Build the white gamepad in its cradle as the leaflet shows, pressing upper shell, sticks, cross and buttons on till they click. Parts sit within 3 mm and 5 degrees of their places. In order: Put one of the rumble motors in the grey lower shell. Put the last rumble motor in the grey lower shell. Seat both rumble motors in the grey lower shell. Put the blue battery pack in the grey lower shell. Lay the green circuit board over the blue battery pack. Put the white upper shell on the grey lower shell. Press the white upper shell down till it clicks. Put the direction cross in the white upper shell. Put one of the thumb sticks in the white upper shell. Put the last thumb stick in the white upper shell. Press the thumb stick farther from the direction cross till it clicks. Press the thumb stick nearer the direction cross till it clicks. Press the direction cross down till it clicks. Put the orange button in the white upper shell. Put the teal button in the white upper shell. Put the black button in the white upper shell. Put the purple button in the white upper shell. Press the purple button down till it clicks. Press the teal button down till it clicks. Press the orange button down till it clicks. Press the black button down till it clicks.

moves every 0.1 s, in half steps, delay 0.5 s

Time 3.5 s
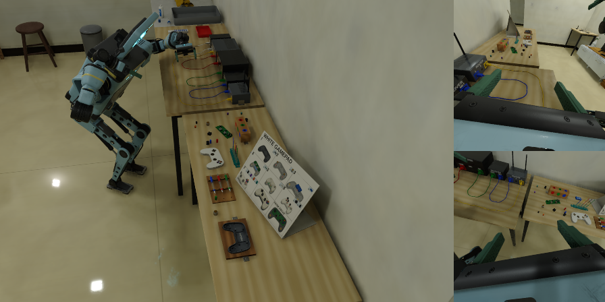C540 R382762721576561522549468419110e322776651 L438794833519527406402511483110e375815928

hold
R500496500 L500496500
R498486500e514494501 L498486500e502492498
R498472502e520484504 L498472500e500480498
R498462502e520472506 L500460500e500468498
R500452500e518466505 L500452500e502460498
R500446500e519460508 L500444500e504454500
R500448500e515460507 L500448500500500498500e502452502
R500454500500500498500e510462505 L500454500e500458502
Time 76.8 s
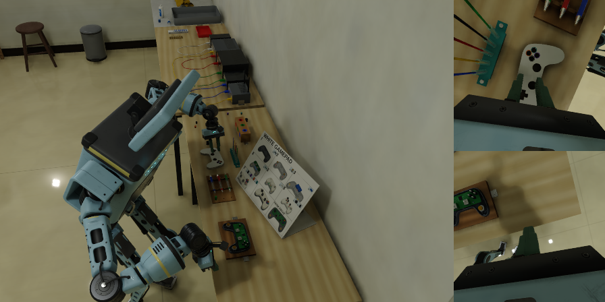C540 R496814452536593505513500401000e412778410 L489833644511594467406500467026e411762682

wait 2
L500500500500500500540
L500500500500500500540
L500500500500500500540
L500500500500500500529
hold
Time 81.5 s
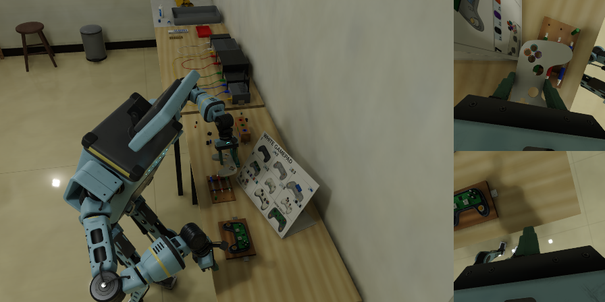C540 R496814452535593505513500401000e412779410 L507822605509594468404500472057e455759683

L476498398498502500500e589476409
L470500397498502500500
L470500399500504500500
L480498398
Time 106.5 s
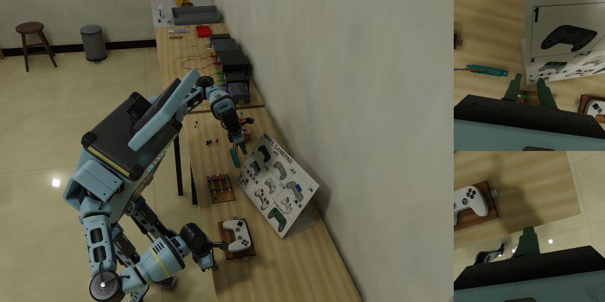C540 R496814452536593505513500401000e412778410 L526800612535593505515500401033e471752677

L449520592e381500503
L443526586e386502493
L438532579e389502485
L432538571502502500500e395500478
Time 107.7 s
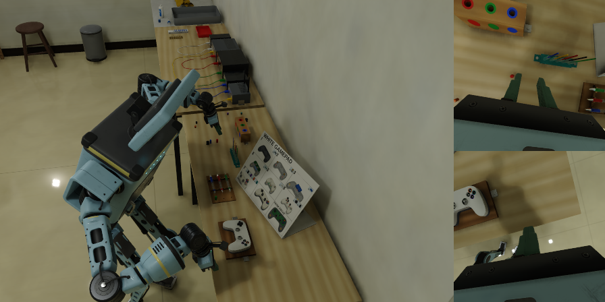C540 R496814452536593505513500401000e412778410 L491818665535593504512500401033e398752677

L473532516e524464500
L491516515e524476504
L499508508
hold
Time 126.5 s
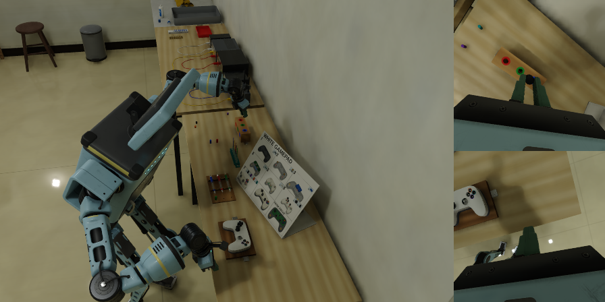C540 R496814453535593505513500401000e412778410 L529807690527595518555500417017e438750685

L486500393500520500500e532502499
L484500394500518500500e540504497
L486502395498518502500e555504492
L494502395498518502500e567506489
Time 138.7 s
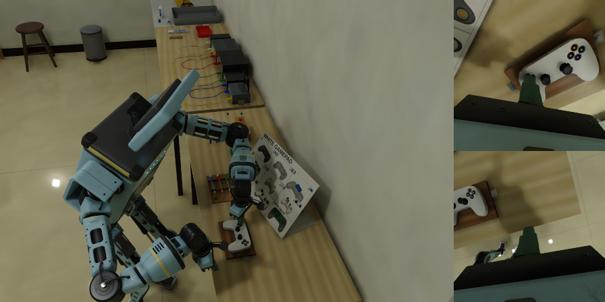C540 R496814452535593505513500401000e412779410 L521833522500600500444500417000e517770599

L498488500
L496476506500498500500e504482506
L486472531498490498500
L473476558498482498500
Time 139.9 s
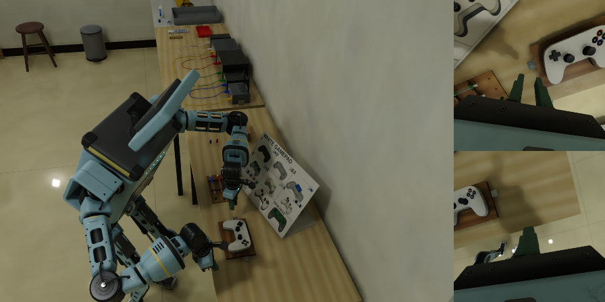C540 R496814452536593505513500401000e412778410 L511825541505600498462500407023e516766616

L527502584502468496500
L541502590502466496500
L541500595502470494500
L534500601502472494500
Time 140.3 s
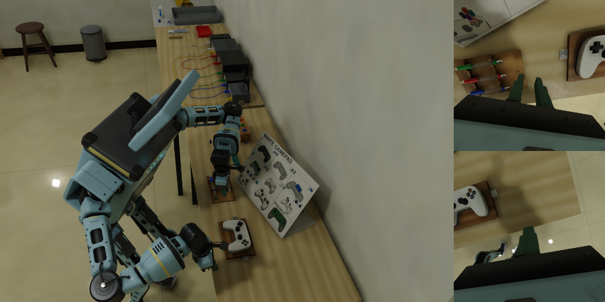C540 R496814452536593505513500401000e412779410 L502825564510599499488500401023e508765641

L526500604504476496500
L520500606504478496500
L512500605502478496500
L504500607502480496500
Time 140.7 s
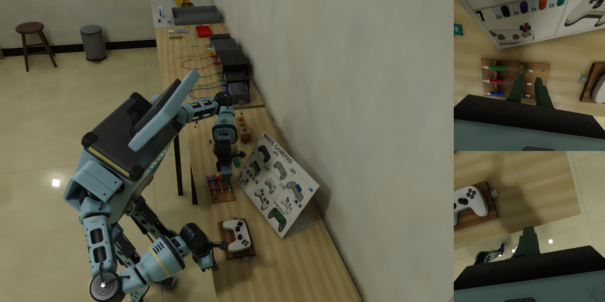C540 R496814452536593505513500401000e412779410 L509825581513599503510501401023e500763654

L493500608504482496500
L488500605504482496500
L480500605502480496500e401472534
L472500600502480496500e400478526
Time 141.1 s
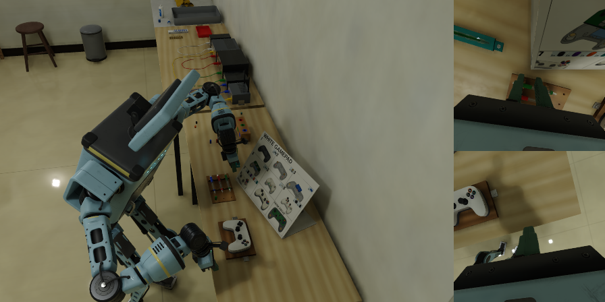C540 R496814452536593505513500401000e412779410 L514825607516598508531503405023e478757673

L464500599502482496500e400476516
L456502597502482496500e397472510
L450500594502480496500e395470504
L445500590504480496500e402472496
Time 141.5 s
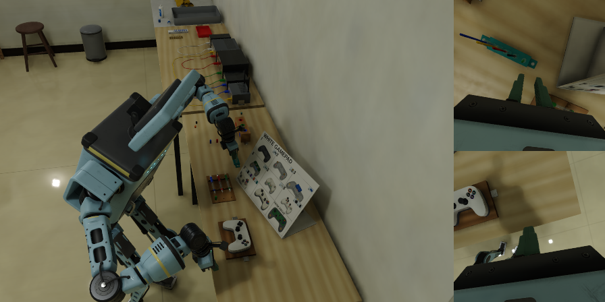C540 R496814452536593505513500401000e412778410 L511825630517598512544504410023e457750682

L439500585504478496500e405474488
L433500581502478496500e405474480
L426500576502476496500e406476475
L420500574504472496500e406478471
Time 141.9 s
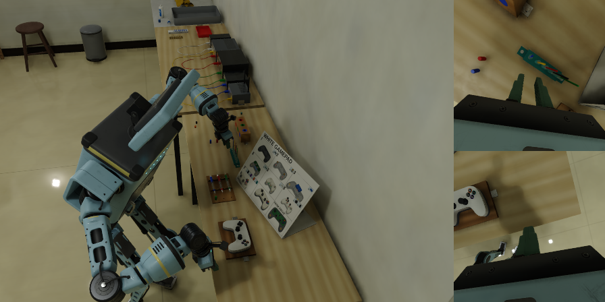C540 R496814452536593505513500401000e412778410 L502825652518597516557503418023e434744685

L421500566504468494500e416478465
L421502560504466494500e439458463
L427502556504466494500e470434468
L437504559504466496500e510414475
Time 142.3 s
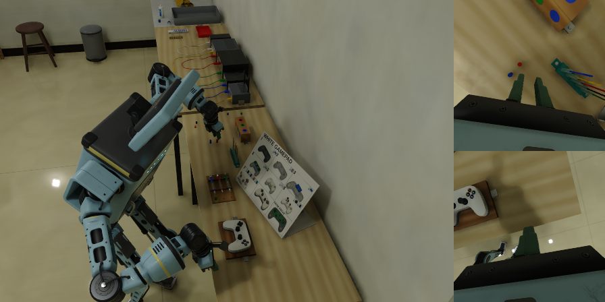C540 R496814452536593505513500401000e412778410 L487825670517596522570503429023e412738681

L454510575502468496500e539424487
L469518590502470496500e554448500
L475528590504474496500e563470511
L478532578504478498500e553494516
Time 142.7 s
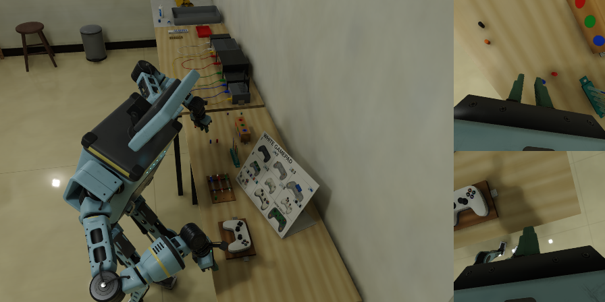C540 R496814452536593505513500401000e412778410 L470825683515595529586502449023e399729673

L484526553502484498500e527512514
L492518531502490500500
L497508514502496500500
L498502504
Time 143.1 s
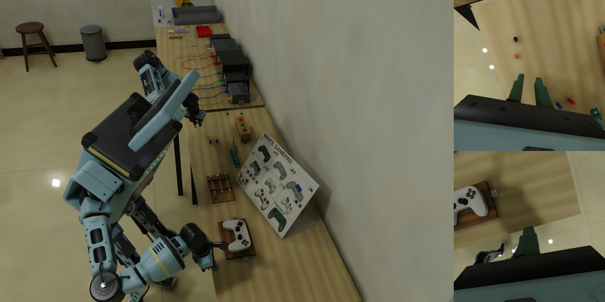C540 R496814452536593505513500401000e412778410 L461829701511593535595500470023e410716673

hold
L500500500
hold
hold
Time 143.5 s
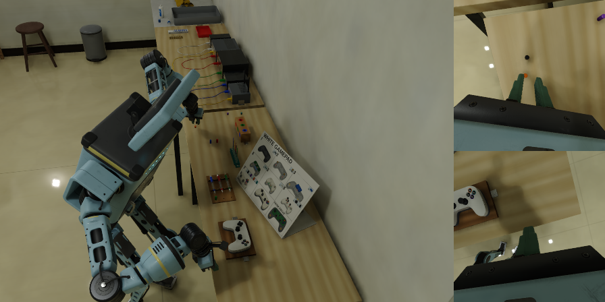C540 R496814452536593505513500401000e412778410 L459833710508593537598500478023e414718675

hold
L494504496
L491510491
L492524499
L497536510
L501532512
L501520510
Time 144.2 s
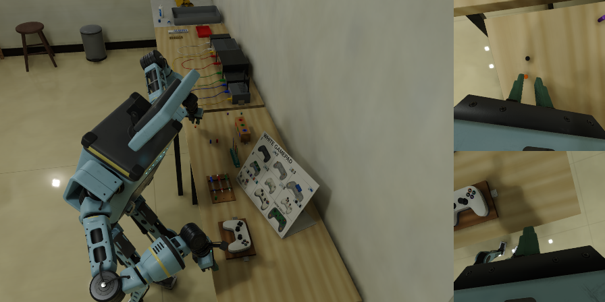C540 R496814452536593505513500401000e412778410 L458833710508593537598500478023e413719675

L500510504
hold
L500500500
hold
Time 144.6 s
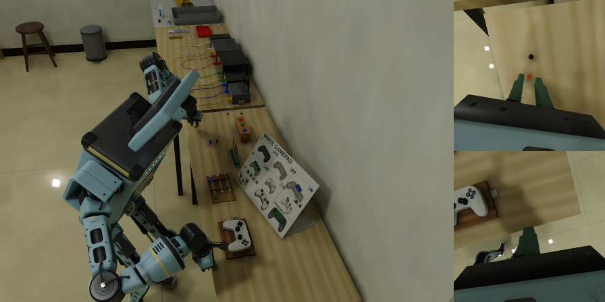C540 R496814452536593505513500401000e412778410 L457839710508593537598500478023e413724677

hold
hold
hold
L500500500500498500484
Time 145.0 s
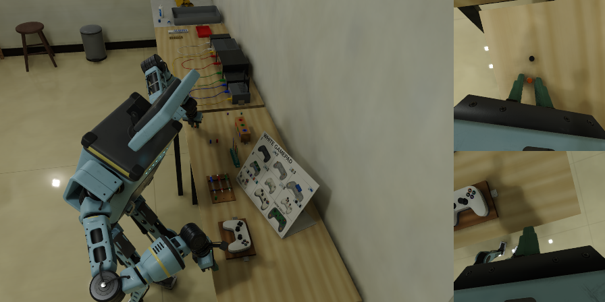C540 R496814452536593505513500401000e412778410 L457841711508593537598500478023e413725678

hold
L500500500500500500500
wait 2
L500500500500500500497
L500492500
L500480500
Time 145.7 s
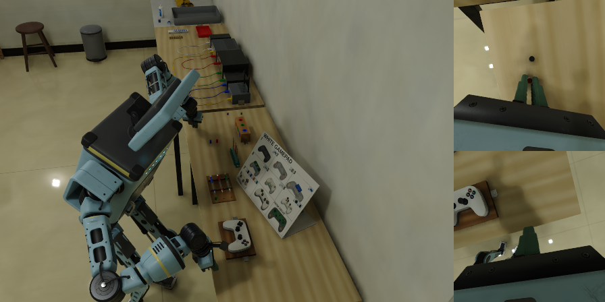C540 R496814452536593505513500401000e412778410 L457841711508593537598500479009e413725678

L505464484500504500500
L513450459500508500500
L521442435500512500500
L526442422500516500500
L532440422500518500500e498452472
L541436433500520500500e516444469
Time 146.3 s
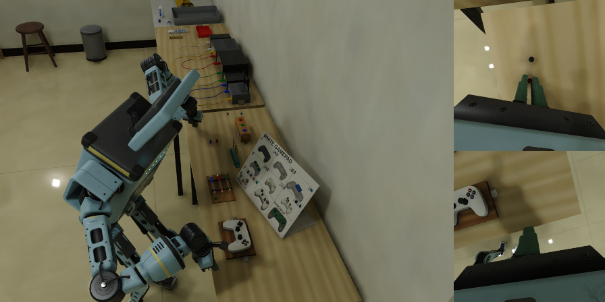C540 R496814453536593505513500401000e412778410 L457838711508593537598500478009e413722676

L556436446500520500500e538438471
L574440458500522500500e550446476
L585450461500522500500e551464486
L590464453498520500500e552486500
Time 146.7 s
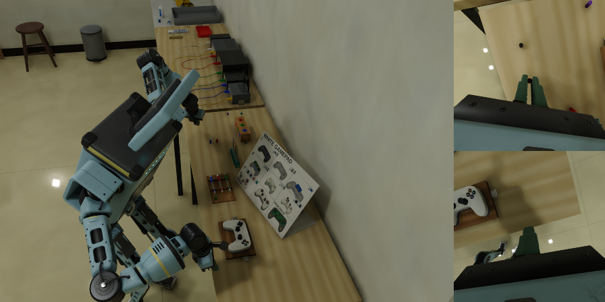C540 R496814452536593505513500401000e412778410 L462825696512592536595500468009e410711670

L591478445498518500500e553502512
L589490437500518498500e559514521
L584496430500516498500
L578498424500514500500
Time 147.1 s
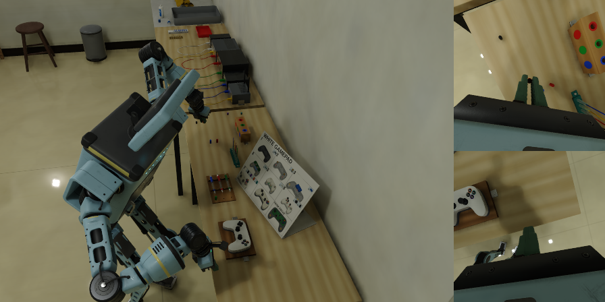C540 R496814452536593505513500401000e412779410 L476811685517592534589501454009e420700665

L571500417500512500500
L565500413498512498500
L557500408498512498500
L552500404500512500500
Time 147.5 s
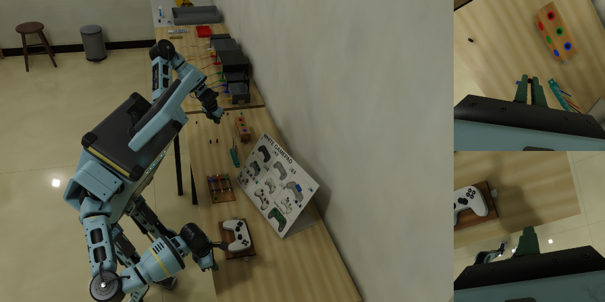C540 R496814452536593505513500401000e412778410 L496807672522592531581500442009e433703669

L544500401500512500500
L538500399500510500500
L527500412500508500500
L515500439498506498500
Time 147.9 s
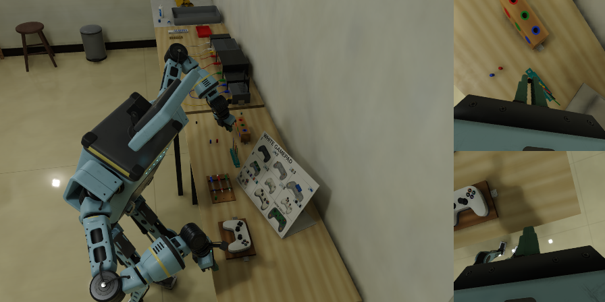C540 R496814452535593505513500401000e412778410 L511807654525593529575500434009e448712674

L509498457498506498500
L507498460
L505500464500504500500
L505502464
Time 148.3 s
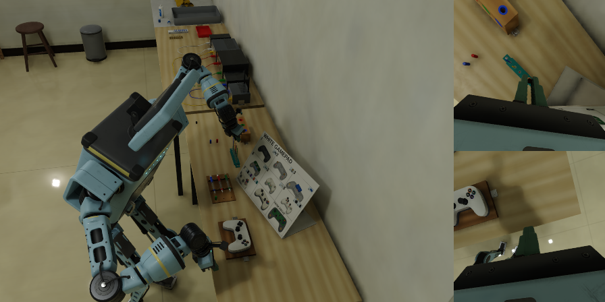C540 R496814452535593505513500401000e412778410 L520807632526593527570501428009e466731676

L504502454500504500500
L501502440500506500500e551622440
L502500430502508500500e559564442
L498498426500510500500e560514451
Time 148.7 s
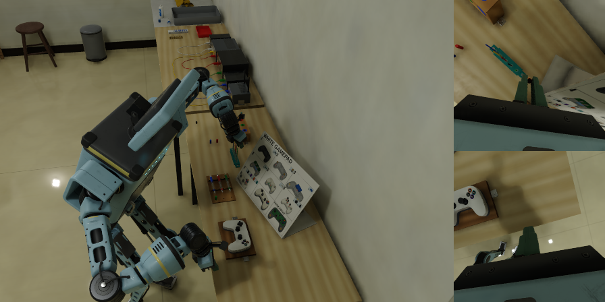C540 R496814452536593505513500401000e412778410 L522807622528593525567500426009e473751676

L494498427500510500500e558486456
L490500429500510500500e556480454
L484500419500512500500e561478445
L475500404500514500500e568478427
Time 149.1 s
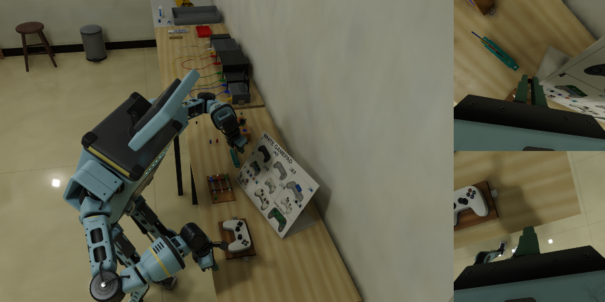C540 R496814453535593505513500401000e412779410 L523807611529593524564500423009e483777666

L468498397500518500500e567478415
L460500397500520500500e561482409
L456502398498524500500e553476408
L452500400498530502500e547464407
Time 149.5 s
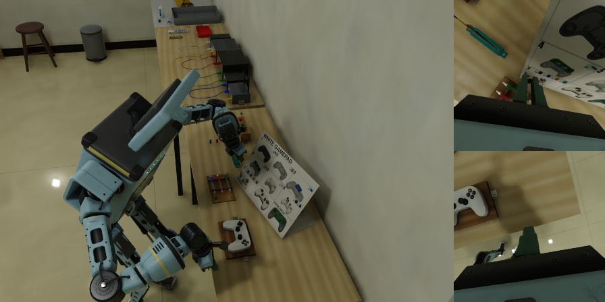C540 R496814453536593505513500401000e412778410 L521807595531592522558500418009e496774655

L474500400500528502500e541450407
L508500398500524502500e531440412
L528500396500522500500e523436418
L534502396498520500500e514454421
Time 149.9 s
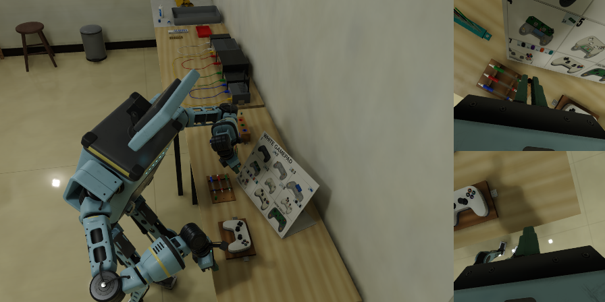C540 R496814452535593505513500401000e412778410 L514807572534592518546500411009e510769635

L534510396498520500500e508484422
L534520396498520500500
L534530400498520500500
L532540404500518500500
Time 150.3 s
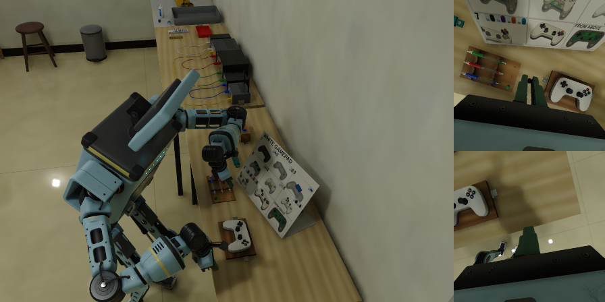C540 R496814452535593505513500401000e412778410 L511807550537592511527501404009e517756614

L529550408500518500500
L529556410498518500500
L529560418498518500500
L526558426498516500500
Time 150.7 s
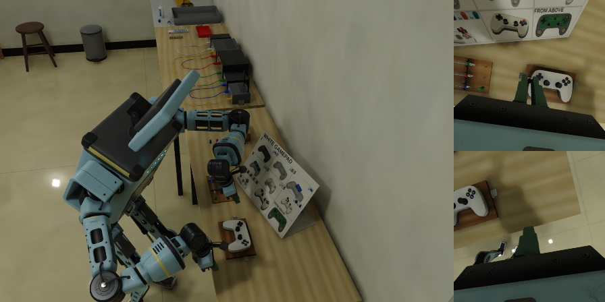C540 R496814452536593505513500401000e412779410 L519811527538592505513500401009e518756597

L518548449498510500500
L508538477
L502524496
L500512502
